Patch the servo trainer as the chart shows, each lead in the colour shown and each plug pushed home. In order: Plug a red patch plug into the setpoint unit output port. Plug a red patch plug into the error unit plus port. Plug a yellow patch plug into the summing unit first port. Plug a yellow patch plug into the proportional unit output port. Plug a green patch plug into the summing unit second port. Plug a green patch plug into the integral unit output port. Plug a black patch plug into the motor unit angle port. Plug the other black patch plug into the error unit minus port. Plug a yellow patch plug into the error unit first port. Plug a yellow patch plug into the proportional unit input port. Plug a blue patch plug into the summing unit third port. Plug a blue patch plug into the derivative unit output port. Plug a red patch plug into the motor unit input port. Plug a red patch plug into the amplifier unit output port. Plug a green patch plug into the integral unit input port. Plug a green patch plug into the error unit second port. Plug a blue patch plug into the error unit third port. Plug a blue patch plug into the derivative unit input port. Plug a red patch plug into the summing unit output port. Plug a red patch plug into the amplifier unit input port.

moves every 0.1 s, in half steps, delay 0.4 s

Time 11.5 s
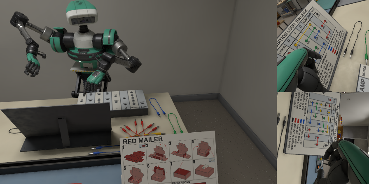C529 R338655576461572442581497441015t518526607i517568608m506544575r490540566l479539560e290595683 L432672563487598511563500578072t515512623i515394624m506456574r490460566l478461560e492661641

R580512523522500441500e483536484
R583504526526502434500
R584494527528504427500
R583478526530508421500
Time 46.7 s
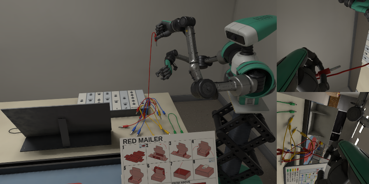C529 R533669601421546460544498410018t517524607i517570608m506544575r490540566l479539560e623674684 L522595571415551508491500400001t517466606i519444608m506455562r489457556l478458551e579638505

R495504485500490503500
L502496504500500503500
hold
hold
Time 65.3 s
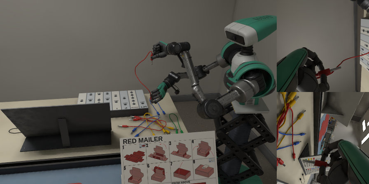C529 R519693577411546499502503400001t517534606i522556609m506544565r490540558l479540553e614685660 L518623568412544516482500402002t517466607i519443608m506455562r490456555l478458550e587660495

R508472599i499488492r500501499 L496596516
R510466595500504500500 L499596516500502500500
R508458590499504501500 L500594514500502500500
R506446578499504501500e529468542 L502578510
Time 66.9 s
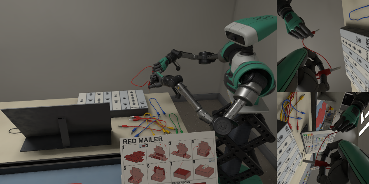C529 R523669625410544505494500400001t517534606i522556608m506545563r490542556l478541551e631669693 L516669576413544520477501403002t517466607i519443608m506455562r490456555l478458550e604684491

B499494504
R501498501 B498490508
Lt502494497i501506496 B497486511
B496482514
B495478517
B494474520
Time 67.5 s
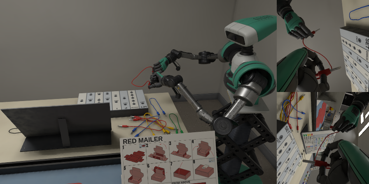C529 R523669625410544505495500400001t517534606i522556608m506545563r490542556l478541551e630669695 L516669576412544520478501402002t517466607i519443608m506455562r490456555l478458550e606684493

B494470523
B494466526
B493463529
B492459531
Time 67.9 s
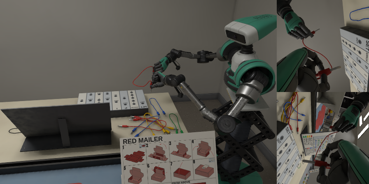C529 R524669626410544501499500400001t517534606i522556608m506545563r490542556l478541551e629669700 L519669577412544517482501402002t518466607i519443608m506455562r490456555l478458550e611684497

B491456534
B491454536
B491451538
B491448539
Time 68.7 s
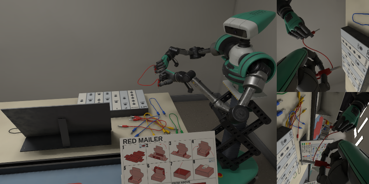C529 R528669633411544485517500401001t517534606i522556608m506545563r490542556l478541551e617669724 L532669583410544501500501400002t518466606i519443608m506455562r490456555l478458550e636684521

B489441546
B489440546
B489440546
B489440546
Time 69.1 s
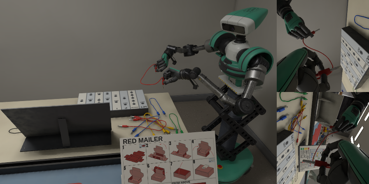C529 R529669638414544474529500404001t517534606i522556608m506545563r490542556l478541551e606669739 L539669589411544489512501401002t518466606i519443608m506455562r490456555l478458550e650684540

R500500500 B490440546
B490440546
L499500499499500499500 B489441545
L500500500 B489442544
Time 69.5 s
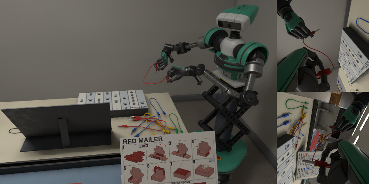C529 R530669643418544463542500409001t517534606i522556608m506545563r490542556l478541551e593669754 L547669597413544477526501403002t518466606i519443608m506455562r490456555l478458550e664684563

B490444543
B490446542
B490448540
B491450538
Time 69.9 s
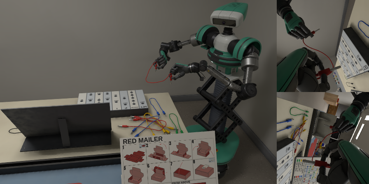C529 R530669649425544451555500416001t517534606i522556608m506545563r490542556l478541551e573669770 L553669606418544464540500408002t518466606i519443608m506455562r490456555l478458550e675684593

B492452537
B492455535
B492458532
B492462529
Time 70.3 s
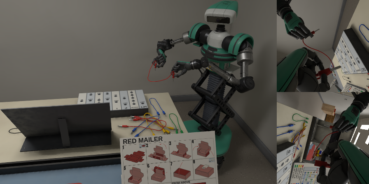C529 R529669654431544443564500423001t517534606i522556608m506545563r490542556l478541551e562669777 L558669613422544455550500413002t518466606i519443608m506455562r490456555l478458550e679684611

B493465527
B494469524
B494472521
B495476518
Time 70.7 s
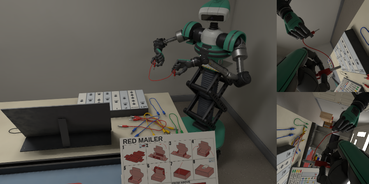C529 R528669658437544436571500430001t517534606i522556608m506545563r490542556l478541551e548669784 L561669620427544448558500419002t518466606i519443608m506455562r490456555l478458550e682684630

B496480516
B497484513
B497488509
B498493505
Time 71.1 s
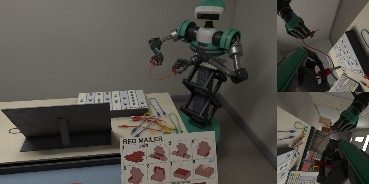C529 R527669661442544431576500435001t517534606i522556608m506545563r490542556l478541551e538669788 L562669626431544442564500423002t518466606i519443608m506455562r490456555l478458550e682684644

B499497503
B501497503
B503492506
B505485511
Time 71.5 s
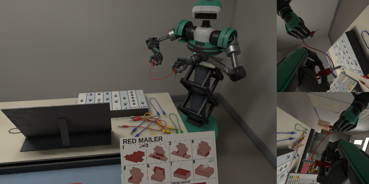C529 R527669662445544429579500438001t517534606i522556608m506545563r490542556l478541551e532669790 L563669628434544440567500426002t518466606i519443608m506455562r490456555l478458550e682684652

B508478517
B510472522
B513467527
B515461532
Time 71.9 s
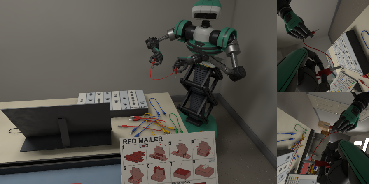C529 R527669661445544429579501439001t517534606i522556608m506545563r490542556l478541551e530669789 L564669628434544439568500427002t518466606i519443608m506455562r490456555l478458550e682684654

L499500499 B517456536
B518451540
B521446543
B523442547
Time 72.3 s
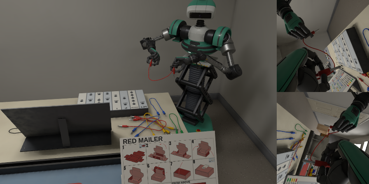C529 R521669659450544425583500444001t517534606i522556608m506545563r490542556l478541551e517669787 L560669628438544435572500431002t518466606i519443608m506455562r490456555l478458550e677684661

B524439549
B525436552
B526434554
B527432555
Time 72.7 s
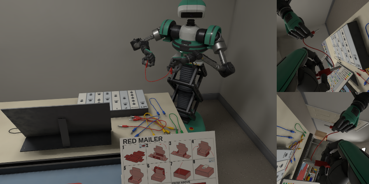C529 R513669653459544420589500454001t517534606i522556608m506545563r490542556l478541551e493669779 L555669627446544428580500440002t518466606i519443608m506455562r490456555l478458550e667684673

B527431555
B528431556
B528431556
B527432556
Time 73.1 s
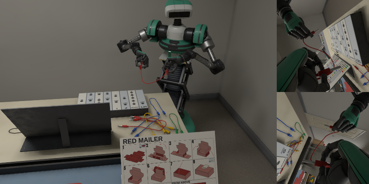C529 R501669643473544414595500470001t517534606i522556608m506545563r490542556l478541551e457669761 L547669624459544420589500455002t518466606i519443608m506455562r490456555l478458550e648684690

B526433554
B525435552
B524438550
B523441548
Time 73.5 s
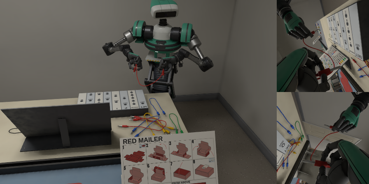C529 R493669632486544411599500484001t517534606i522556608m506545563r490542556l478541551e435669746 L541669620471544415595500468002t518466606i519443608m506455562r490456555l478458550e633684699

B522445545
B520449541
B517454537
B515459533
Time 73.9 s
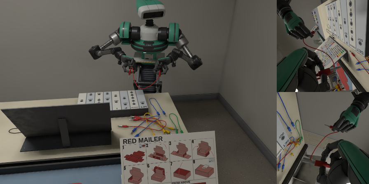C529 R485669620500544410600500500001t517534606i522556608m506545563r490542556l478541551e411669723 L535669616485544412599500483002t518466606i519443608m506455562r490456555l478458550e614684708

B513465528
B511470523
B508477519
Rt503510495r500501499 B506483514
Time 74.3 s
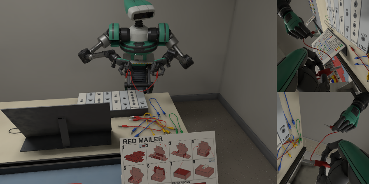C529 R481669609511544411599500512001t517534606i522556608m506545563r490542556l478541551e395669703 L531669611496544410600500495002t518466606i519443608m506455562r490456555l478458550e598684712

B504490508
hold
hold
hold
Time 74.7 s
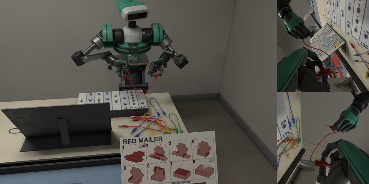C529 R479669603518544412598500520001t517534606i522556608m506545563r490542556l478541551e386669690 L529669608502544410600500503002t518466606i519443608m506455562r490456555l478458550e589684714

hold
hold
hold
hold
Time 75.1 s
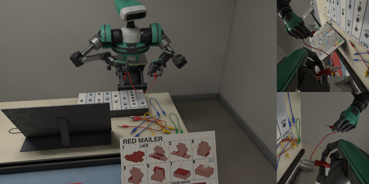C529 R480669601519544412598500521001t517534606i522556609m506545563r490543556l478541551e385669687 L529669608504544410600500504002t518466606i519443608m506455562r490456555l478458550e587684714

hold
R491506497503500500500 L486506498
R480516495507498501500 L467516494500498500500
R467526491509496503500 L449530490500496500500
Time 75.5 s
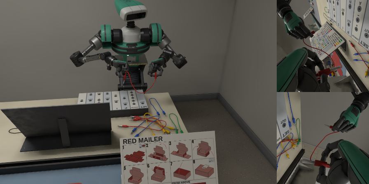C529 R479669601519544412598500521001t517534606i522556608m506545563r490543556l478541551e385669687 L529669608504544410600500504002t518466606i519443608m506455562r490456555l478458550e587684714

R461534488511494503500 L439542489500496500500
R461542488514496502500 L440554490500496500500t500493497i500507497
R469546490516496504500 L447560492500494500500t501492496i501508496
R474548492514494505500 L459568494t501493497i501506497
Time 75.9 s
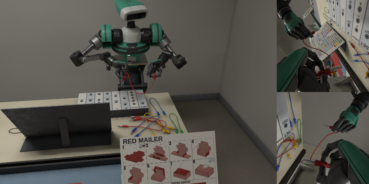C529 R478671601519546413598500521001t517534606i522556608m506545563r490543556l478541551e384668688 L526671607504544410600500504002t518466606i519443608m506455562r490456555l478458550e585685713

R479552494514494505500 L469574495499496499500t500494497
R486554495514496502500 L477578495499496499500
R490554496514496502500 L483578498500496500500e474528522
R494544497510496504500 L492566500500496500500
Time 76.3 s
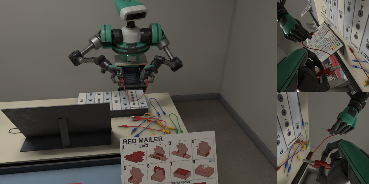C529 R470680599521554419597500525001t517534606i522556609m506545563r490543556l478541551e382668690 L514682605507544411600500508002t518466606i518443608m506455562r490456555l478458550e577690712

R496532499507498504500 L497546500
R500516500 L499524501
hold
hold
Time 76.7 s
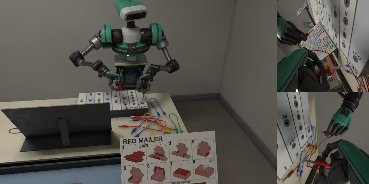C529 R467692598522563426596500528001t517534606i522556609m506545563r490543556l478541551e383670690 L508698603510544411599499511002t518466606i519443608m506455562r490456555l478458550e571696715

hold
hold
hold
L500498500
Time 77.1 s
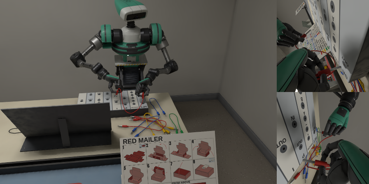C529 R466696598522566428596501529001t517534606i522556609m506545563r490543556l478541551e384671689 L508705604511544411599499512002t518466606i519443608m506455562r490456555l478458550e570698717

L500496500
hold
L500498500
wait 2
L499508499503500500500
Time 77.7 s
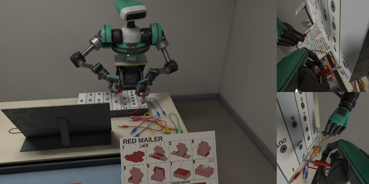C529 R466696598522566428596501529001t517534606i522556609m506545563r490543556l478541551e384671689 L508704603511544411599499512002t518466606i519443608m506455562r490456555l478458550e570698717

L499516499504500498500
L499516499
L500512500
L500512500
L500512500
hold
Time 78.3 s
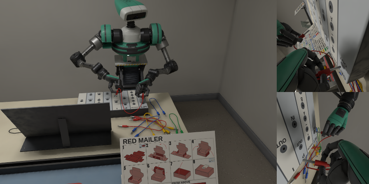C529 R466696598522566428596501529001t517534606i522556609m506545563r490543556l478541551e384671689 L508706603511546412599499512002t518466606i519443608m506455562r490456555l478458550e570698717

L500502503
hold
hold
hold
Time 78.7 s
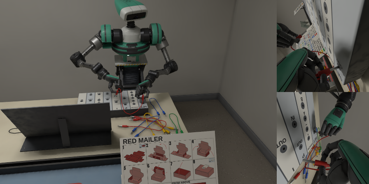C529 R466696598522566428596501529001t517534606i522556609m506545563r490543556l478541551e384671689 L508709603511546412599499512002t518466606i519443608m506455562r490456555l478458550e569698717

hold
L500502500513500501500t501493497i501507496r500500501
L500506500526500502500t501492496i501509495
L499508499523500502500t501490496i502510495
L500512500514500502500t501491496i502509495
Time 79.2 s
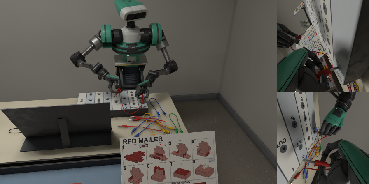C529 R466696598522566428596501529001t517534606i522556609m506545563r490543556l478541551e384671689 L508709603511546412599499512002t518466606i519443608m506455562r490456555l478458550e569698717

L499514501
L501516501t502490495i502511494
L501520501t502488494i502512493
L501522501t502486493i502514491
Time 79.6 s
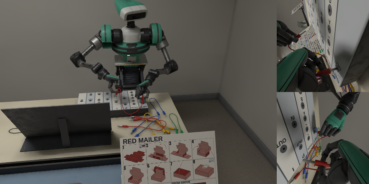C529 R466696598522566428596501529001t517534606i522556609m506545563r490543556l478541551e384671689 L508710603511556418599498512002t518466606i518443608m506455562r490457556l478458551e569696714

L501524501t503484491i501516489
L500526500t504483490i502517488
L500526500t505482490i504518488
R500500497501498499500 L500530500
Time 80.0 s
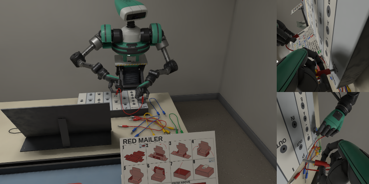C529 R466696598522566428596501529001t517534606i522556609m506545563r490543556l478541551e384671689 L508713603510558419599499512002t517466606i521443609m506455562r490457556l478458551e569696714

L500528500
R499500499500500500500 L500524500
L500520500
L500520500
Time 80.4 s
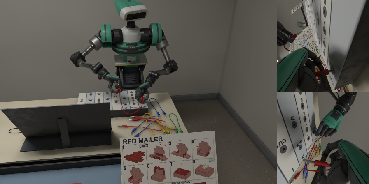C529 R466696598522566428596501529001t517534606i522556609m506545563r490543556l478541551e384671689 L508714604510558419599499512002t516466606i518443608m506455562r490457556l478458551e569697714

R500502497
hold
L500512500
L500506500
